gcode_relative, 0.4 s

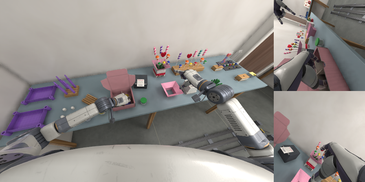R 521 -260 246, 55 26 -80, 72 35 61, 72, tips 15 -12 123, 16 105 124, 6 44 74, -10 40 66, -21 39 60. L 472 104 48, 50 12 -86, -31 95 -5, 45, tips 15 -5 125, 15 -88 126, 6 -43 74, -10 -40 66, -21 -39 60. Base. Head 0 54. Camera 123 0 668, 59 0 -81, 0 -100 0

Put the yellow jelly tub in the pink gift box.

T1 G91 G1 X0.0 Y0.0 Z0.0 A0.0 B0.0 C0.0 S71.6
T2 G91 G1 X-2.9 Y6.6 Z34.7 A-1.1 B3.0 C6.5 S45.5
